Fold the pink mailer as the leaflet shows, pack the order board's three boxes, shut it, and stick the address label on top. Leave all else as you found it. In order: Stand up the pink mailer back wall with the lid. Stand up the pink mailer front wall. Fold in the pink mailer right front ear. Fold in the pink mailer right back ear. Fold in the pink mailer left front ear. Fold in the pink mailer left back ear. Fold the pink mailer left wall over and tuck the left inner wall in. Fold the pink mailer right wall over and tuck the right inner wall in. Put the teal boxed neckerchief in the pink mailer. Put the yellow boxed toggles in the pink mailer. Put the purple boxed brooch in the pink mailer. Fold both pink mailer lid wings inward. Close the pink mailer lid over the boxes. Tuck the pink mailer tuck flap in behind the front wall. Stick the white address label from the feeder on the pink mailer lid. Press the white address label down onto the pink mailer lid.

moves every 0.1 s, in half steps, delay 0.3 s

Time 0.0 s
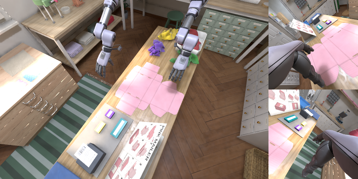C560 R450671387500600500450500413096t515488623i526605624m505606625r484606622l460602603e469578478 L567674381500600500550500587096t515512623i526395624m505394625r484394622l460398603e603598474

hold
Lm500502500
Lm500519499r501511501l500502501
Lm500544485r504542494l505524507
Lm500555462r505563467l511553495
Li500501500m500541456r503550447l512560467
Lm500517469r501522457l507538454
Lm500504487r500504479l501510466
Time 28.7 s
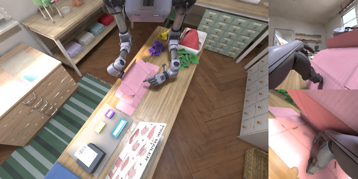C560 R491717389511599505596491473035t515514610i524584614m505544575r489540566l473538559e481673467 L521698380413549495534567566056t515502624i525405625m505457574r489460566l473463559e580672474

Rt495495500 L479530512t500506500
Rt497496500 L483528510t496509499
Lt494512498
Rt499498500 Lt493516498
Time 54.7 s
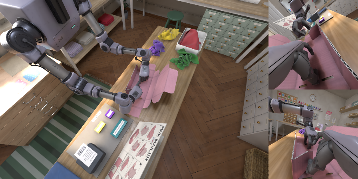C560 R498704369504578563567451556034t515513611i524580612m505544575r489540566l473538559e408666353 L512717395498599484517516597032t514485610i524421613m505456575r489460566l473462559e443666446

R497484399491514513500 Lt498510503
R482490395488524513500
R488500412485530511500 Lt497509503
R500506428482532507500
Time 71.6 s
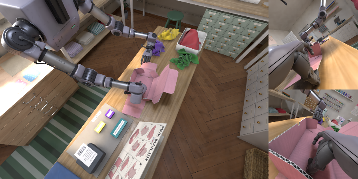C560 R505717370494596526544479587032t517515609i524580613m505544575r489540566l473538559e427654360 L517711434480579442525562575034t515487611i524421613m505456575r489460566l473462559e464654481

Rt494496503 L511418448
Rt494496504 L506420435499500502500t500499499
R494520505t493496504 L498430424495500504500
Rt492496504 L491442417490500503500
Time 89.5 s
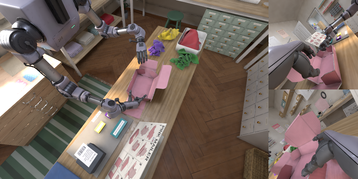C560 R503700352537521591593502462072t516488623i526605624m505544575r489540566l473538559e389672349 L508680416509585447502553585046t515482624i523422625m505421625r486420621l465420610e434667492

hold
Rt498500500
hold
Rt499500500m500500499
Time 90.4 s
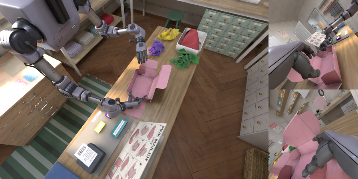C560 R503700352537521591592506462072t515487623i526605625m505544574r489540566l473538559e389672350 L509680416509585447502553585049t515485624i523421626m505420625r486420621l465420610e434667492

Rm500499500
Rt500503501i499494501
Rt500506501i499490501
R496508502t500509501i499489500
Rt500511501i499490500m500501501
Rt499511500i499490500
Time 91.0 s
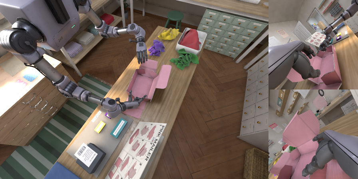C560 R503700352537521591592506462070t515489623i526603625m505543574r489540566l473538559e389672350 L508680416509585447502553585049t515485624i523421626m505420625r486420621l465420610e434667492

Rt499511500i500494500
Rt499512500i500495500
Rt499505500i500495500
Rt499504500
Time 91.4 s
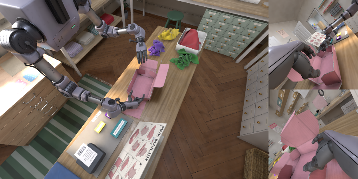C560 R503700352537521591592506461051t516500625i524588626m505543574r489540566l473538559e389672350 L508680416509585447502553585049t515485624i523421626m505420625r486420621l465420610e434667492

Rt499504500i500495500m500500499
Rt500517499i499485498m500500497r500501498l500500498
Rt500528495i498475494r500500497
Rt500522496i499482496m500500497r500500497l500500497
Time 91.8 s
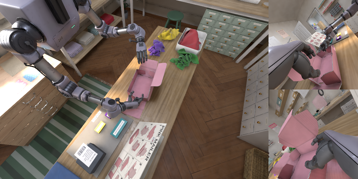C560 R503700352537521591592507461039t516509624i524581626m505544575r489540566l473538559e389672350 L508680416509585447502553585049t515485624i523421626m505420625r486420621l465420610e435667492

Rt499505499i500499500m500500497r500500497
Rt498482503i501517504m500500503r500500503l500500502
R500502500t498473503i502520504
Rt498473501i502518502m500500502l500500503
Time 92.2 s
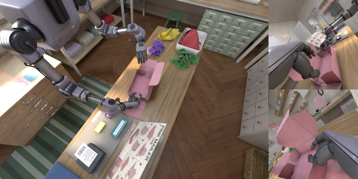C560 R502701352536521591592507462004t517533621i522559621m505544572r489540563l473538557e389672350 L508680416509585447502553585049t515485624i523421626m505420625r486420621l465420610e435667492

R499500502t497480500i501514501m500500501
Rt497487499i501511500
Rt498495499
Rt499500499
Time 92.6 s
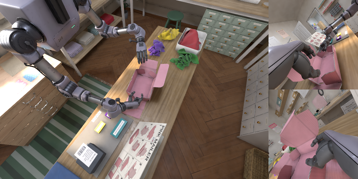C560 R503700352536521591592507462034t517511624i523577626m505544574r489540566l473538559e390672350 L509680416509585447502553585049t515485624i523421626m505420625r486420621l465420610e435667492

Rt499504500
Rt499506501i500502500
R497506500t500507501i500501500
R497510500502500504500t501507501m500499500
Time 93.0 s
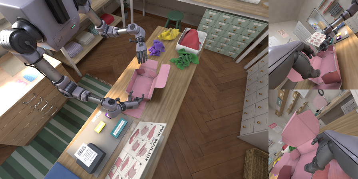C560 R503700352536521591592507462049t514500623i524585626m505544575r489540566l473538560e389672350 L508680416509585447502553585049t515485624i523421626m505420625r486420621l465420610e434667492

R497512500t501506500i500500499
Ri500500499 L502500501
R496510502i500500499
R496510502t500501500
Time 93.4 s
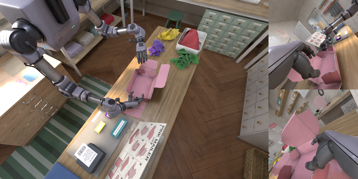C560 R503700352536521591592507462041t514507624i524584626m505543574r489540566l473538560e389672350 L508680416509585447502553585049t515485624i523421626m505420625r486420621l465420610e434667492

Ri500502500
R498512503
R498512503504502505500m500501500
R498512503i500503501
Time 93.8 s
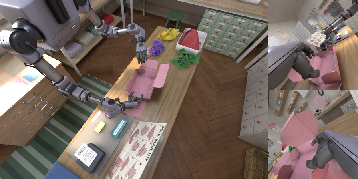C560 R502701352536521591592507461035t515512624i524580625m505543574r489540566l473538560e389672350 L509680416509585447502553585049t515485624i523421626m505420625r486420621l465420610e435667492

R498514503i500504501m500501501
R498514503504500505500
R498514503
R499514504504500508500
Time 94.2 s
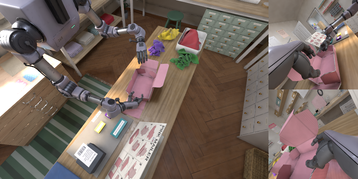C560 R502701352537521590592507461035t515512624i523580625m505543574r489540566l473538560e389672350 L509680416509585447502553585049t515485624i523421626m505420625r486420621l465420610e435667492

R499510504
hold
R500508500i501504499
R500510500
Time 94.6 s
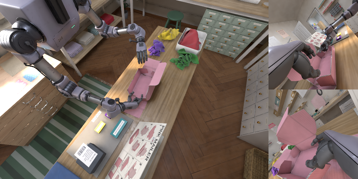C560 R502702352537521590591509460035t515512624i524580626m505544575r489540566l473538560e389672351 L509680416509585447502553585049t515485624i523421626m505420625r486420621l465420610e435667492

hold
Rm500499499
hold
hold
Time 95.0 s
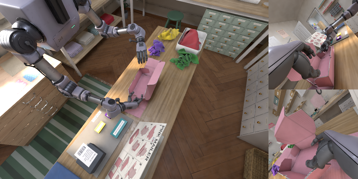C560 R502703352537521590591510460036t515512624i524580625m505544575r489540566l473538560e389672351 L509680416509585447502553585049t515485624i523421626m505420625r486420621l465420610e435667492

R498476499t500497500i501507500 L498506493499490509500t500498500i500503500m500502500r500502500l500501500
R496448492t500494500i501511500m500500499 L492510487496480519500t500495500i500505500m500506500r501506500l501504500
R490442470t500491500i501510500 L490512483493474522500i500505500m500509500r500505500l502508500
R485454449497500500500t500492500i500504500 L492512484493474522500t500496500i499506500m500505500r500505500l502509500
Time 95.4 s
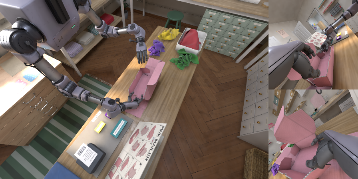C560 R502703352537521591591510460036t515512624i524582625m505543575r489540566l473538560e389672351 L509680416509585447501553585049t515485624i523421626m505421625r486420621l465420610e435667492

R490480443478500503500 L491514481493474522500t500496500i499505500m500505500r500505500l501503500
R496504448454498509500t500498500i500498500 L493512482496474522500l500502500
R499516454443498510500 L492512487496474522500t500497500
R501524458446500510500 L492512487495474521500i500503500r500501500
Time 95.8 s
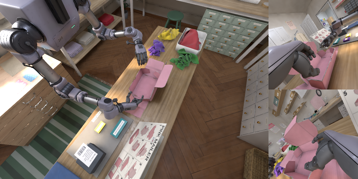C560 R499692345537524590591510460050t515503624i525592625m505544574r489540566l473538560e385672347 L507683412504583445477554581037t515480624i523428626m505428625r487427621l467428610e428670489

R502542474465500507500 L490516483495472524500t500491499i500506499m500502500
R499556492 L490518483496474522500t500499500i500500499m500499500
R498540499 L492518484495474521500i500498500m500499500
L493518485495474521500m500499500
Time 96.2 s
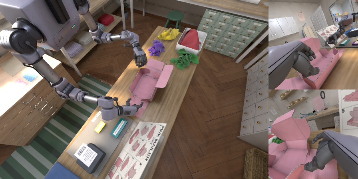C560 R499698335533558574591501458051t515502624i525591625m505544574r489540566l473538560e387672346 L505686409502582443452551572031t515477624i522432626m505431625r487430621l467429610e420673482

L492520484496474522500
L492520484496474522500
L492518484496474522500
L491516486495476521500
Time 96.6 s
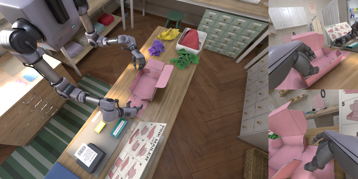C560 R499704334533560573591501459051t515502624i525591625m505544574r489540566l473538560e388672346 L503689405499580440431543558030t515476624i522431625m505430625r487430621l467429610e412674473

L494510491496486512500
L498504496499494504500
hold
hold
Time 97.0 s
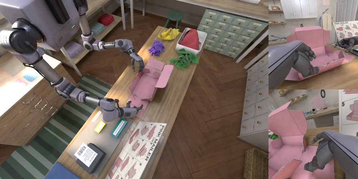C560 R499704334533560573591501458051t515502624i525591625m505544574r489540566l473538560e388672346 L501693402498577436416533543030t515476624i522431625m505431625r487430621l467429610e404674461

R500500500 L500500500
hold
hold
hold
hold
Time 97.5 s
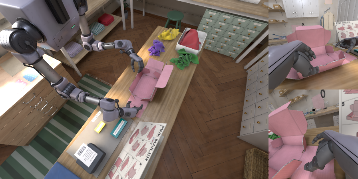C560 R499704334533560573591501458051t515502624i525591625m505544574r489540566l473538560e388672346 L501693402498577437415533542030t515476624i522431625m505431625r487430621l467429610e403674460

L507528498
L511554495500498500500
L512552494
L511538495
L507520498
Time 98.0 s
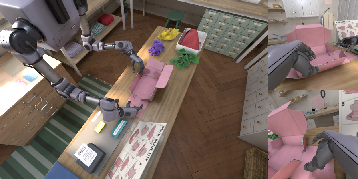C560 R499704334533560573591501458051t515502624i525591625m505544574r489540566l473538560e388672346 L502697401498577437415532542030t515476624i522431625m505431625r487430621l467429610e404674461

R502500501
Ll500501500
hold
Lt500499500i500502500m500501500r500501500l500502500
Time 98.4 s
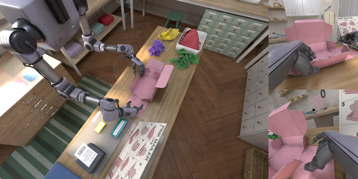C560 R499704334533560573591501458051t515502624i525591625m505544574r489540566l473538560e388672346 L504704401499577436415533541030t515476624i522431625m505431625r487430621l467429610e406674461

Lt500496500i500505500m500505500r500505500l501505500
L500502500
Lt500496500i500505500m500505500r500505500l501506500
Lt500497500i500505500m500505500r500505500l501506500
Lt500497500i500505500m500505500r500505500l501506500
Lt500497500i499505500m500505500r500505500l501507500
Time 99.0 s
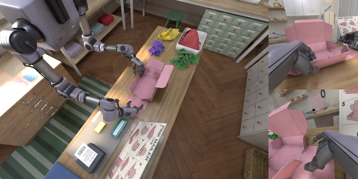C560 R499704334533560573591501458051t515502624i525591625m505544574r489540566l473538560e388672346 L504704401499577437415533541024t515473624i522435625m505434625r488434621l468433610e406674461

Lt500496500i499505500m500505500r500505500l501507500
Lt500496500i499506500m500505500r500505500l501507499
Lt500496500i499506500m500505500r500505500
Lt500496500i499506500m500505500r500505500
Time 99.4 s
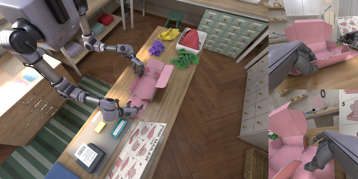C560 R499704334533560573591501458051t515502624i525591625m505544574r489540566l473538560e388672346 L504704401499577437415533541014t515470624i522441626m505440625r488440622l469441610e406674461

Lt500496500m500505500r500505500l500501500
hold
Lt500496498i500504498m500500499r500505500l501504500
Lt501491497i500506498m500501499r500502499
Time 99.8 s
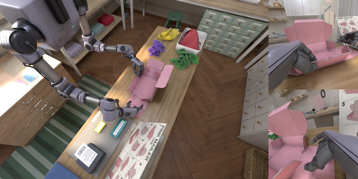C560 R499704334533560573591501458051t515502624i525591625m505544574r489540566l473538560e388672346 L504704401499577437415533541003t515465624i521447626m505446625r489446622l471447609e406674461

Lt501486495i499507497m500502498r500503499
Lt502485495r500503499l500501500
L500500500500500500500t502484494i499507496m500503498r500502499
Lt502484494i499508497r500503499
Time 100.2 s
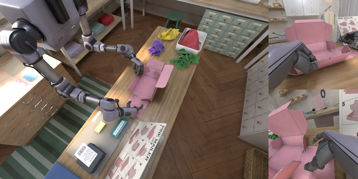C560 R499704334533560573591501458051t515502624i525591625m505544574r489540566l473538560e388672346 L504704401499577437415533541000t515465624i521450625m505448625r489449622l471450609e406674461

Lt502483494i499509497
Ll500502500
Ll500502499
L500500500500500503500t502484494m500503499l500502499
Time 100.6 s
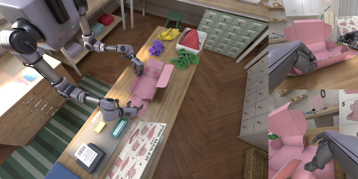C560 R499704334533560573591501458051t515502624i525591625m505544574r489540566l473538560e388672346 L504704401499577437415533542000t515463624i521450625m505449624r489449622l471450609e406674461

L508498496507500515500
R500500503 L519498491512500524500r500503498l499500500
R510504520 L523498489514498528500
R518512540 L521500491514498528500
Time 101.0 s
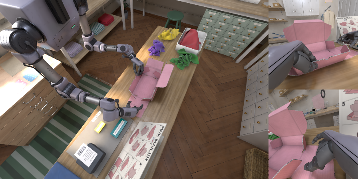C560 R499704334533560573591501458051t515502624i525591625m505544574r489540566l473538560e388672346 L504704400498577437415532542000t515463624i521450625m505449624r489450622l471451609e406675461

R523510554500498500500 L512500497509500519500
R528504557
R532500558
R534500559 Li499507497m500502499r500502499l499501500
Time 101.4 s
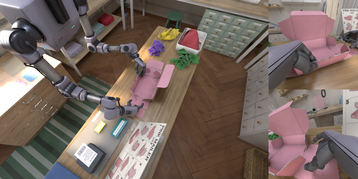C560 R501706338533560573591501458051t515502624i525591625m505544574r489540566l473538560e390672350 L507704399483581444411512543000t515464624i521451625m505450624r489450621l471450609e415674455

R530498554 Ll499501500
R521500543
R501500506
R482500464
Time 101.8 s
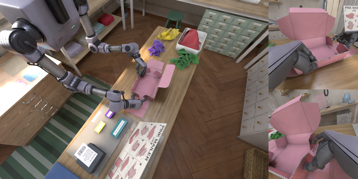C560 R508706351532560573591501459051t515502624i524591625m505544574r489540566l473538560e396671361 L508703399481582446410508544000t515464624i521451625m505449624r489450621l471450609e417674454

R470500439t501500500
R472498437501500498500
R482476447512500494500
R495452456525500489500
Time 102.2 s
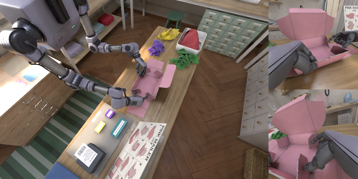C560 R508706353532560573591501459050t515502624i524591625m505544574r489540566l473538560e397671362 L508704399481582445410508544000t515464624i521452625m505450624r489450621l471450609e417674454

R510434475533500485500
R521432495537500483500
R516456505525500489500
R506484502
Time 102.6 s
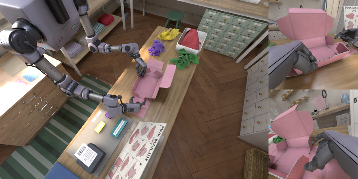C560 R505700341535552578591501459050t515502624i524591625m505544574r489540566l473538560e392671349 L507704399481581445410508544000t515464624i521452625m505450624r489450621l471450609e417674454

hold
Li500505498l500501500
hold
hold
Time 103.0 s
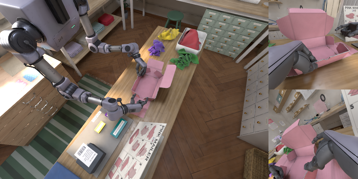C560 R508690341538534586591501459050t515502624i524591625m505544574r489540566l473538560e393670345 L508704399481582445410508544000t515464624i521452625m505450624r489450621l471450609e417674454

L500502497
hold
L501502498
hold
hold
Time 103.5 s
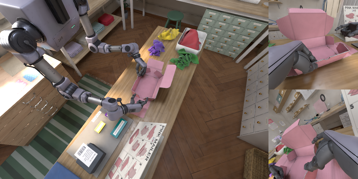C560 R508690341538534586591501459050t515502624i524591625m505544574r489540566l473538560e393670345 L508704399481582445410508544000t515464624i521452625m505450624r489450621l472451609e417674454

R515508511508502503500t500501500i500497500 L498506499
R528514523514504505500t499504500i499494500 L501508498
R533516529515504506500 L505506496
R532516528517504507500t500504500i500496500 L509506494
R533518526517504507500t500504500 L512506494
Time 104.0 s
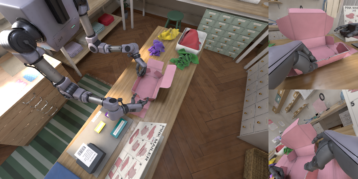C560 R510692343538531587591504458049t515502624i524589625m505544574r489540566l473538560e394670345 L508704399481582445410508544000t515464624i521452625m505450624r489450621l472451609e417674454

R531514525515504506500i500495500r500500499 L512506494
R517510515509502504500t500499500i500500501r500500499 L508506496
Rt500499500i500499500r500501500
Rt500501500i500502500r500500501
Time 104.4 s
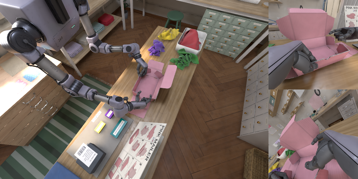C560 R517695349540522589589513457041t515507624i524584625m505544574r489540566l473538560e401668349 L510704398481581445410508544000t516464624i521452625m505450624r489450621l472451609e419673453

hold
hold
hold
hold
R500500497
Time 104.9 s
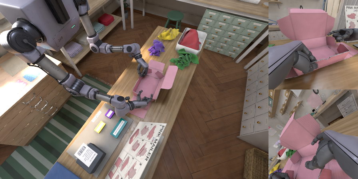C560 R518695350540520589589516457040t515509624i524584626m505544574r489540567l473538560e403668350 L511704397481581445410508544000t516464624i521452625m505450624r489450621l472451609e420673453

hold
Li500504499m500501500l500502499
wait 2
R503510490505504504500 Lt501482494l500501500
R504518481510506507500
R502520484508504506500
R499516494
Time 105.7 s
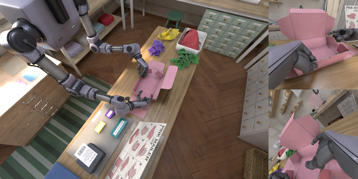C560 R518695350540520589589516457040t515509624i524584626m505544574r489540567l473538560e403668350 L511704397481581445410508544000t516464624i521451625m505450625r489450621l472452609e420673453

R490510503 L501506498
R479508509500500500500
R472510512 L501508498
R472510512 L502508497
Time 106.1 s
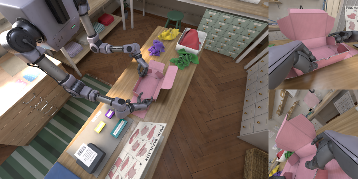C560 R519699347542517589587520455040t515509624i524584626m505544574r489540567l473538560e404667348 L511703397481581445411508544000t516463624i521451625m505450625r489450621l472451609e420673453

R476510512501502506500 L505506496
R480510510504502508500i500501500
R487508508i500502500 L501508498t501484494i500507497m500502499
R493506502
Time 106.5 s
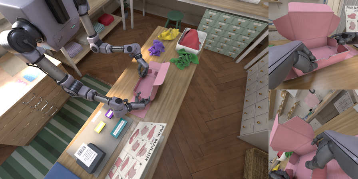C560 R514700349542517589587520455040t515509624i524583626m505544574r489540567l473538560e399669350 L511703397481581445410508544000t516463624i521450625m505450625r489450621l472452609e421673453

Ri500503500
hold
hold
R497508500498500499500i500504500
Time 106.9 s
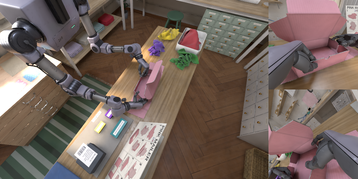C560 R512700350543517589586523454039t515509624i524582626m505544574r489540567l473538560e397670352 L512703397481581445410508544000t516463624i521450625m505450625r489451621l472452609e421673453

R497514500496500495500
R497518500496500492500
R497518500496500492500
R497516500i500505500
Ri501506500
